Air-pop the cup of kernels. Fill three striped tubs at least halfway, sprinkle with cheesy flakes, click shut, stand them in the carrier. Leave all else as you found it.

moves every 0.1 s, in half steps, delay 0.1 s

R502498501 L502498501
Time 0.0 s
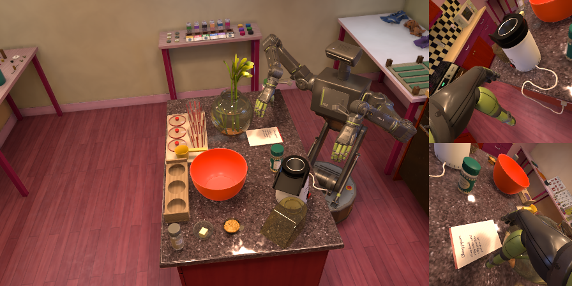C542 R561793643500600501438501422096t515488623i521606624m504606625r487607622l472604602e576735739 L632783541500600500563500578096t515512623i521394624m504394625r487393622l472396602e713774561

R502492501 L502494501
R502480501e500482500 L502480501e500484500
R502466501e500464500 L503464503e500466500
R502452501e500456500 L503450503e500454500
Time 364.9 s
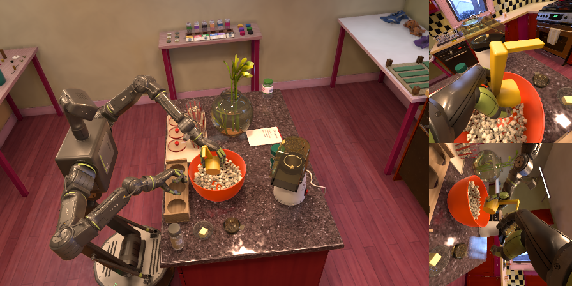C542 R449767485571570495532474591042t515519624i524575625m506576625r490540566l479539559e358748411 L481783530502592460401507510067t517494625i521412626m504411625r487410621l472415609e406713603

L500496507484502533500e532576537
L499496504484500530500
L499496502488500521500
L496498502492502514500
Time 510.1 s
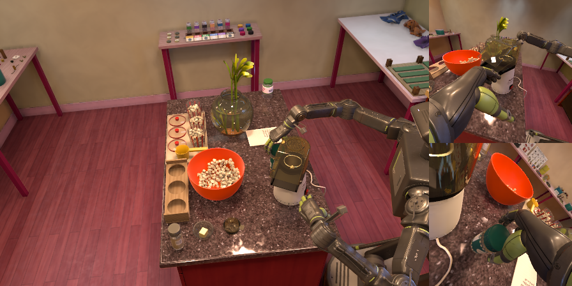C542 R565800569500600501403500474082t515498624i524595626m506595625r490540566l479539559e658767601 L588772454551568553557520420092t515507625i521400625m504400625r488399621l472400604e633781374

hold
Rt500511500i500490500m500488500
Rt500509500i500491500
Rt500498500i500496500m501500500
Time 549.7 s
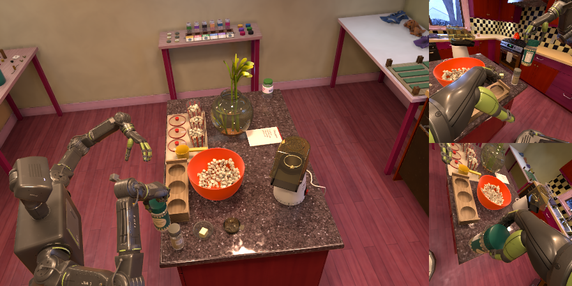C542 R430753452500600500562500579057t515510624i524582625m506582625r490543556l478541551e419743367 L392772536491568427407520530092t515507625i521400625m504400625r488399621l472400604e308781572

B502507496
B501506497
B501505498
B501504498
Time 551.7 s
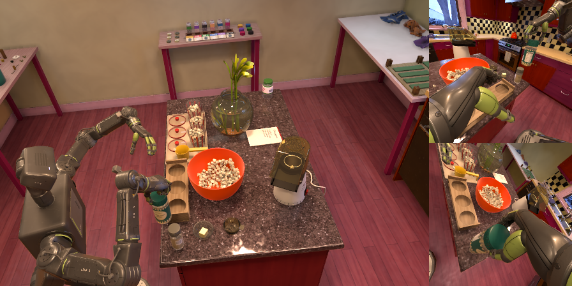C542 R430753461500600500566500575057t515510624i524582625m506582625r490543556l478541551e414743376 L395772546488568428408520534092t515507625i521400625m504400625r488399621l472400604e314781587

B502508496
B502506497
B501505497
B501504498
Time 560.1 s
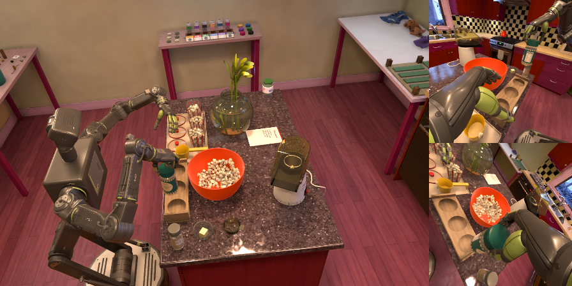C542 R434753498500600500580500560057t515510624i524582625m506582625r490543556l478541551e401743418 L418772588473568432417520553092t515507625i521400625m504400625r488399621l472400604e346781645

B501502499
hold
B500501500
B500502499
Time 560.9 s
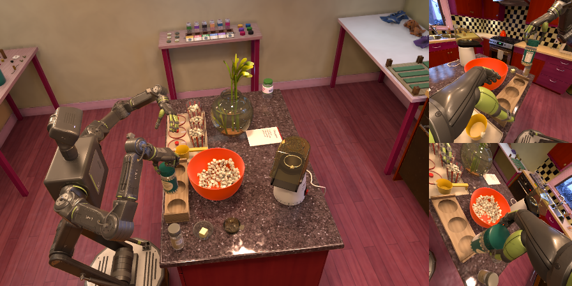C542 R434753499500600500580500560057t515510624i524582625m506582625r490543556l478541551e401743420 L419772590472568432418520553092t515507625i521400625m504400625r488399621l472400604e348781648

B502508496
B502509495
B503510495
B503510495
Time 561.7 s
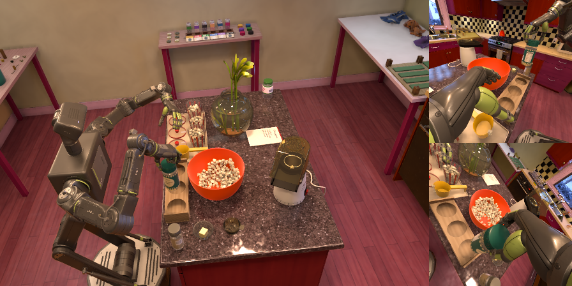C542 R435753505500600500582500557057t515510624i524582625m506582625r490543556l478541551e400743426 L423772596470568433419520556092t515507625i521400625m504400625r488399621l472400604e353781655

B502508496
B502507496
B502506497
B501505498
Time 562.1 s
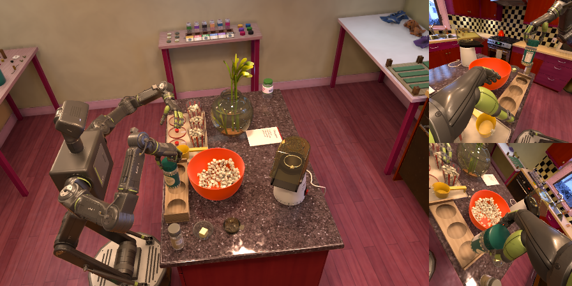C542 R436753507500600500583500556057t515510624i524582625m506582625r490543556l478541551e399743429 L424772598470568433420520557092t515507625i521400625m504400625r488399621l472400604e356781658

B501503498
B500502499
hold
B501504498
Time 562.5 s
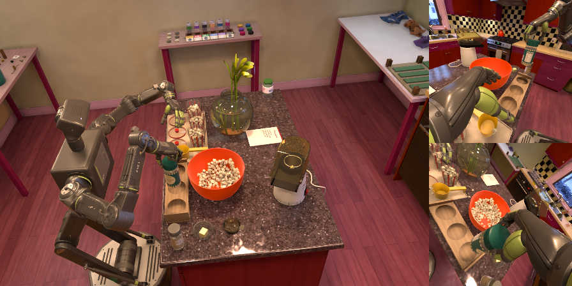C542 R436753508500600500583500556057t515510624i524582625m506582625r490543556l478541551e399743430 L425772599469568433420520557092t515507625i521400625m504400625r488399621l472400604e357781660

B503508496
B503511494
B503513494
B504514493
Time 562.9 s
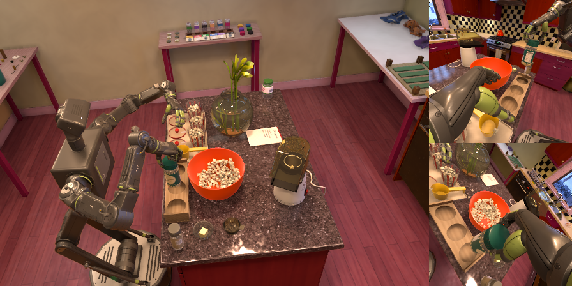C542 R437753509500600500584500555057t515510624i524582625m506582625r490543556l478541551e399743432 L427772600469568434421520558092t515507625i521400625m504400625r488399621l472400604e359781662

B504512494
B502508496
B501504498
hold
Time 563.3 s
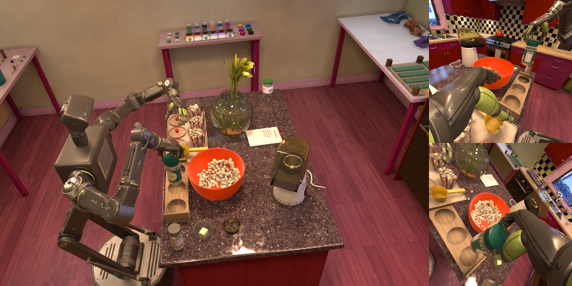C542 R438753514500600500584501554057t515510624i524582625m506582625r490543556l478541551e398743436 L429773605467568434422520559092t515507625i521400625m504400625r488399621l472400604e362781667

hold
hold
hold
hold
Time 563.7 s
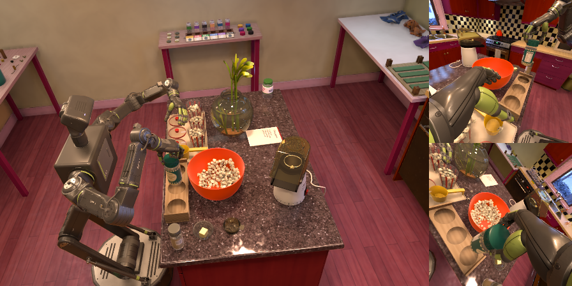C542 R438753512500600500585500553057t515510624i524582625m506582625r490543556l478541551e398743436 L429772604467568434422520559092t515507625i521400625m504400625r488399621l472400604e363781667

hold
hold
hold
R499498496504504500500 L502494484498496498500
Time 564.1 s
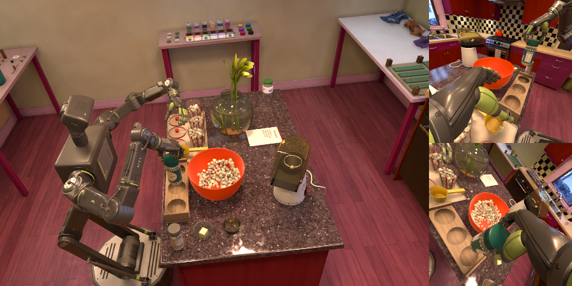C542 R438753513500600500585500553057t515510624i524582625m506582625r490543556l478541551e398743436 L429772604467568434422520559092t515507625i521400625m504400625r488399621l472400604e363781667

R502498496508510501500 L506492470499490496500
R506500497512520503500 L513488447497482494500
R510500497516528504500 L521482428493476491500
R513502496520530504500 L524480416491472489500
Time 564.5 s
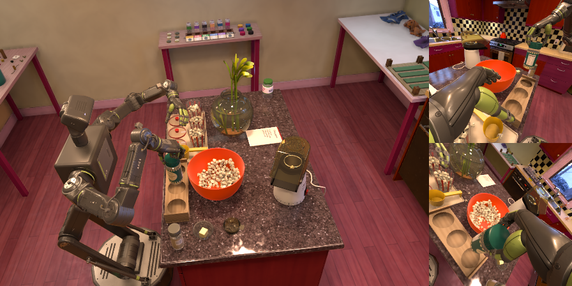C542 R439753513498600505589499546057t515510624i524582625m506582625r490543556l478541551e398744436 L432771598474568431418523553092t515507625i521400625m504400625r488399621l472400604e362781667

R513502496522532505500 L525478410491470489500
R511502495522532505500 L525478408491468489500
R511502495520532504500 L526478406491468489500
R511502495520532504500 L525478408491470489500
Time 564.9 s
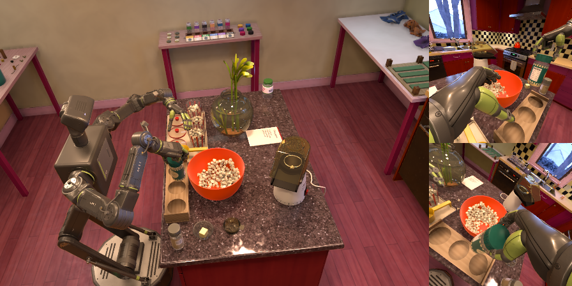C542 R442754513498598521597497524057t515510624i524582625m506582625r490543556l478541551e397746434 L438767579495565424411532533092t515507625i521400625m504400625r488399621l472400604e367782665

R510502497520530504500 L526478406492470487500
R512502498520530502500 L526480406492468487500
R510502497522532503500 L526480406491468489500
R510502497522532505500 L525478412491470489500
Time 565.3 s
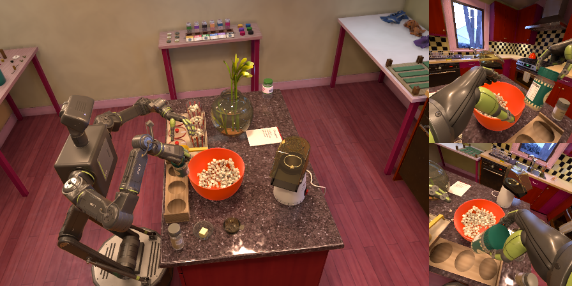C542 R445754514501594535600498500057t515510624i524582625m506582625r490543556l478541551e397747433 L445763559518559422409541511092t515507625i521400625m504400625r488399621l472400604e381785657

R510502497520532504500e498500498 L524478420491472489500
R508502499520532504500e498500498 L516484439493478491500
R508502501522532505500e500502500 L509490463497486496500
R508502501522532505500 L502494484498492498500
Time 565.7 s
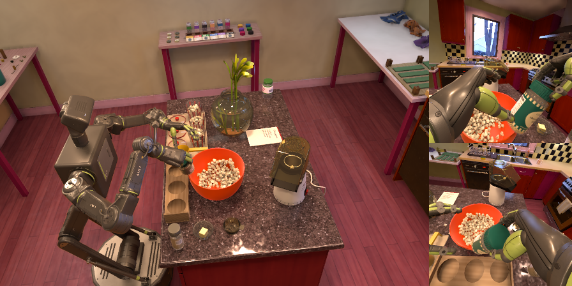C542 R448755513509587548597504476057t515510624i524582625m506582625r490543556l478541551e396748432 L451759542537553423412547491092t515507625i521400625m504400625r488399621l472400604e398791638

R510502503520532504500
R510502503520530504500
R510502503520530504500
R508502501520530504500
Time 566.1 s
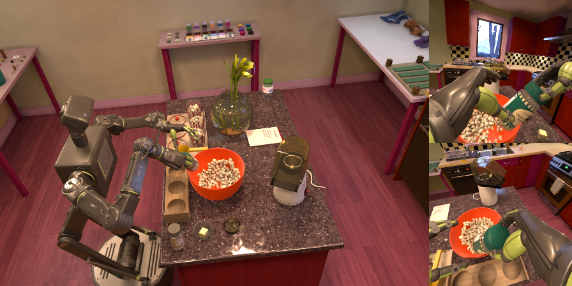C542 R451756514518579558588513455057t515510624i524582625m506582625r490543556l478541551e397749432 L451759540540552424413548487092t515507625i521400625m504400625r488399621l472400604e401791635

R506504501520530504500
R504502500516522504500
R504500500510514501500
hold
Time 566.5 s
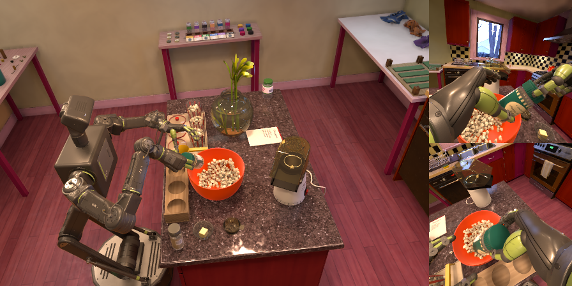C542 R454757514528572564577523440057t515510624i524582625m506582625r490543556l478541551e399750434 L452759540540552424413548487092t515507625i521400625m504400625r488399621l472400604e401792635

hold
R496496501500500500500
hold
hold
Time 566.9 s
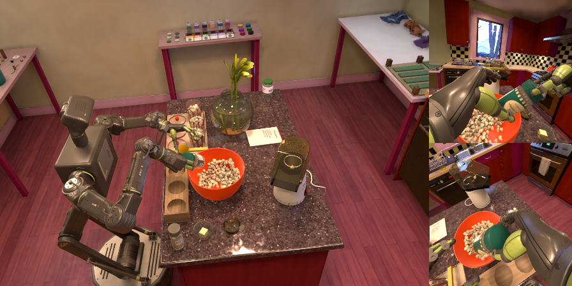C542 R454757514530571564575524438057t515510624i524582625m506582625r490543556l478541551e399750434 L452759540540552424413548487092t515507625i521400625m504400625r488399621l472400604e401792635

hold
hold
hold
L501508488t500496500i500506500m500505500r500505500l500501501
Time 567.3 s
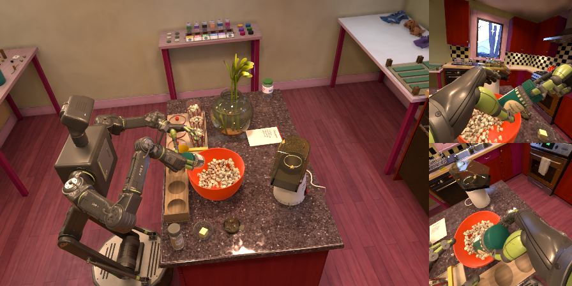C542 R454757515530571564575524438057t515510624i524582625m506582625r490543556l478541551e399750434 L452759540540552424413548487092t515507625i521400625m504400625r488399621l472400604e401792635

L507518473498500500500l500504502
L513526461t500496500m500505500r500505500l500501501
L516530456498502502500m501500500l500503501
L516532454496502501500t500493501i500504501m500502500
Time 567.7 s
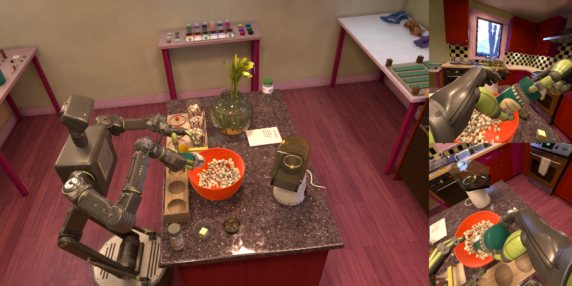C542 R454757515530571564575524438057t515510624i524582625m506582625r490543556l478541551e399750434 L454762535540551424413548487083t515503625i521406625m504404625r488404621l472403606e402795631

L516532454t500498500i500500501m500501500
L517528458t500493501i500504501m500503500
L517524464t500486501i500508500m500504500
L514518469t501480500i500511500m500506500
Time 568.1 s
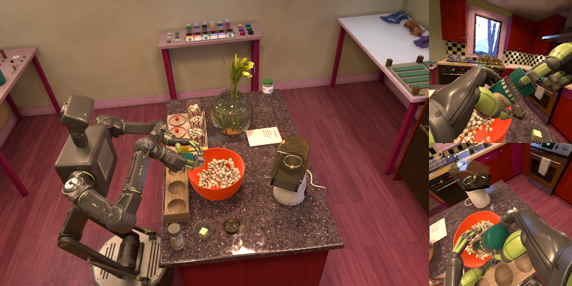C542 R454757514530571564575524438057t515510624i524582625m506582625r490543556l478541551e399750434 L458769525538550422413547487077t515499625i521407626m504406625r488405621l472404606e404800622

L509514477t500506499i500495499m500498500
L503506488t500514498
Lt499518498i500490499m500496500
Lt500507499i500497500
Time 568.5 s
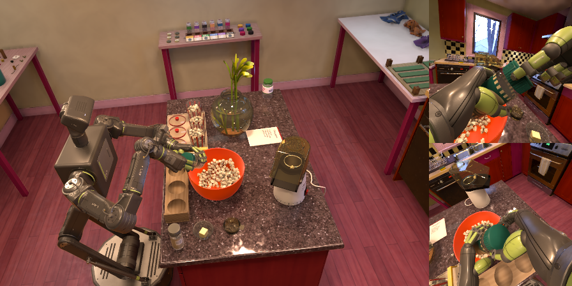C542 R454757514530571564575524438057t515510624i524582625m506582625r490543556l478541551e399750434 L460773520539550422413547487072t515495625i521408626m504407625r488405621l472404606e404803617

Lt500501500
L498498502
hold
R498498500 Lt500488500i500511500m500512500r500512500l501520503
hold
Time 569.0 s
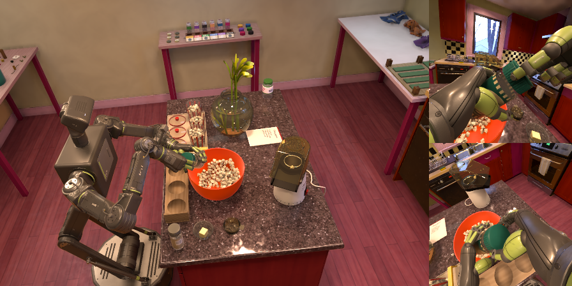C542 R454757514530571564575524438057t515510624i524582625m506582625r490543556l478541551e399750434 L460773520539550423413547487080t515501624i521405626m504406625r488405621l472404606e404803617

Lt500489500i500510500m500512500r500512500
Lt500490500i500511500m500512500r500512500l500496500
Lt500502500i500511500m500505500r500505500l500493500
Li500505500m500505500r500505500
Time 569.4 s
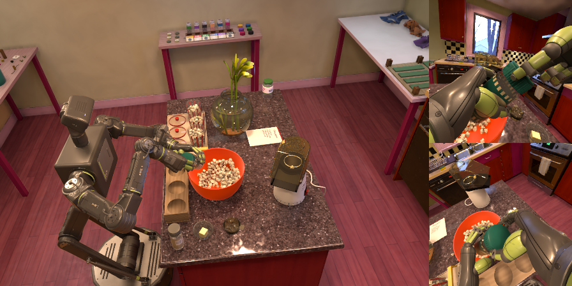C542 R454757514530571564575524438057t515510624i524582625m506582625r490543556l478541551e399750434 L460773520539550422413547487054t515489625i521419626m504421626r488420622l473420609e404803617

Lt500494499i500504499m500501499r500505500l499500500
Lt501473496i500511498m500506498l500501500
Lt503458489i500519495m500510497l500502500
Lt504456486i499523494m500513497r500506499l500502500
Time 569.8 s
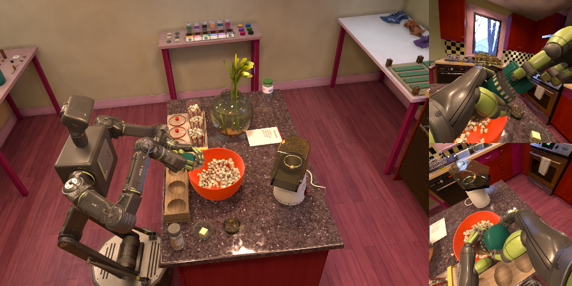C542 R454757514530571564575524438057t515510624i524582625m506582625r490543556l478541551e399750434 L460773520539550423413547487046t515486624i521424625m504425625r488425622l472416609e405803617

Li499524494
Lm500513497l500503500
hold
Rt501534493i498484498m501483496 Lt504464489i500522496l500503500
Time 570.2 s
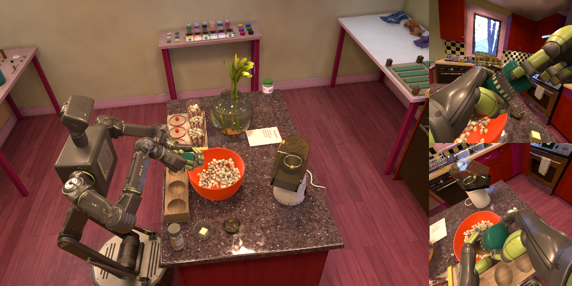C542 R454757514530571564575524438057t516510624i524582625m506582625r490543556l478541551e399750434 L460773519539550422413547487039t515481623i521425624m504428625r487425622l472417609e404803617

Lt503467490i500521496m501511497
Lt503470492i500519497m501510497r500505499
Lt502472493i499518497m501509497l500503501
Lt502474495i499517498r500504499
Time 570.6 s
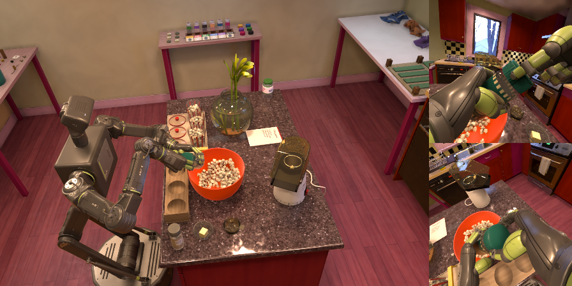C542 R454757514530571564575524439057t516510624i524582625m507582625r490543556l478541551e399750434 L460773520539550422413548487040t515481623i521425624m504428625r487426622l472418609e404803617

Lt502475495i499516498m500508498
L498496504t502476495l500501500
hold
hold
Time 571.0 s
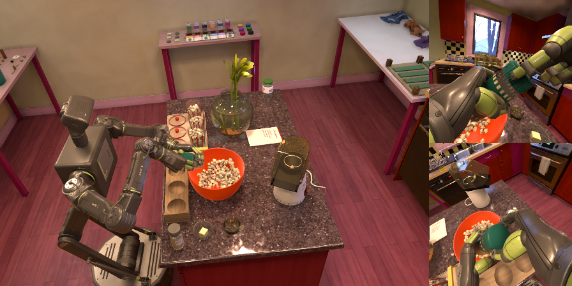C542 R454757514530571564575524438057t516510624i524582625m507582625r490543556l478541551e399750434 L460773520539550422413547487041t515482623i521425625m504429626r487426622l472419609e404803617

hold
hold
hold
R498498502498500498500
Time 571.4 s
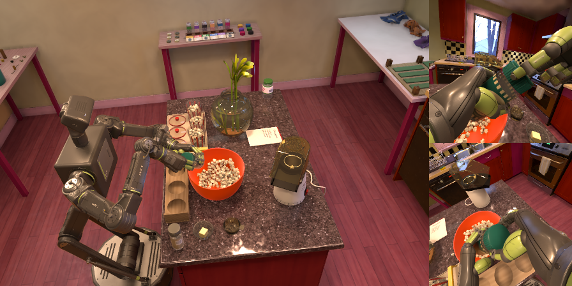C542 R454757514530571564575525439057t516510624i524582625m507582625r490543556l478541551e399750434 L460772520539550422413548487041t515482623i521425625m504429626r487426622l472418609e404803617

R498496502495490489500 L500496502504506499500e504484513
R498496502489476476500 L502494502508512497500
R498496502483460462500 L500494502507516505500
R496496501476446449500 L496496501506518513500
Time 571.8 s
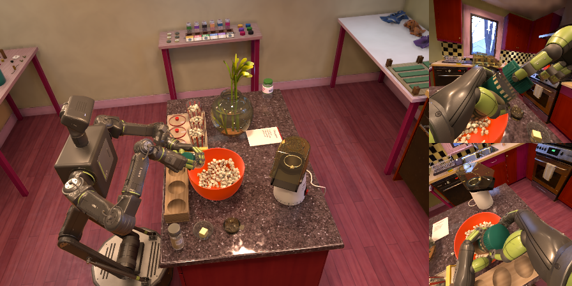C542 R454757514530571564582516444057t516510624i524582625m507582625r490543556l478541551e397751432 L461772520536552422413549492041t515482623i521425625m504429626r487426622l472418609e405800619

R496496500471434438500e450542445 L494498501508520517500
R496498500470428434500 L494498501510520519500
R496498500471432438500 L496496501508520517500
R498498502475438444500e460514469 L496498501506518515500e505482507
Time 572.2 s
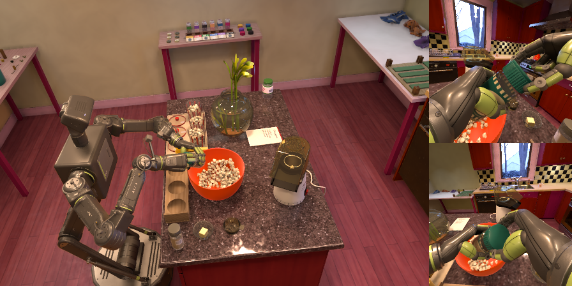C542 R454757515530571564595470489057t515510624i524582625m507582625r490543556l478541551e388760421 L460773520519560422408538508041t515482623i521425625m504429626r487426622l472418609e407792624

R498498504478446451500 L496498503506514515500e507470507
R498498502481454457500 L496496503506512513500
R498498502483460462500 L496496503505512511500
R498498502484464464500e508524503 L496496501503510510500
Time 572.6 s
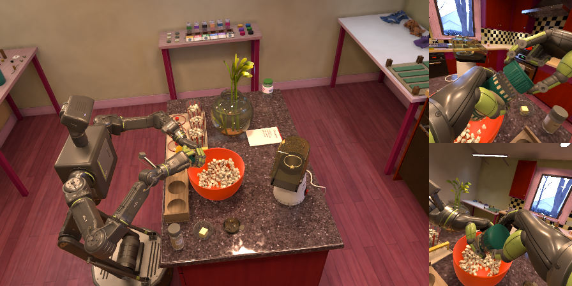C542 R454757514529571564573440533057t515510624i524582625m507582625r490543556l478541551e381762416 L459773520503565424406528520041t515483623i521425625m504429626r487426622l472418609e408785625

R500498502484464464500e519548512 L496496501505510511500
R498500504483458462500e531564524 L496498501505512511500
R498500504481454459500 L496498501505514511500
R498498504479452455500 L494496501504514513500
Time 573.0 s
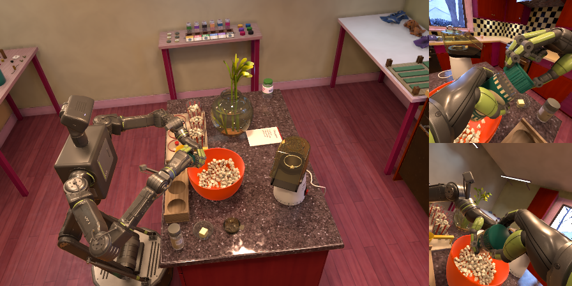C542 R454756514530571564542430558057t515510624i524582625m507582625r490543556l478541551e384770419 L458773520491567427406519529041t515482623i520425625m504429626r487426622l472418609e409782625

R495498505474442446500 L494496503506516515500
R495500505469430438500 L494496503508520517500
R495500505466422431500 L494496503508522519500
R495502505466422429500 L494496503508522519500
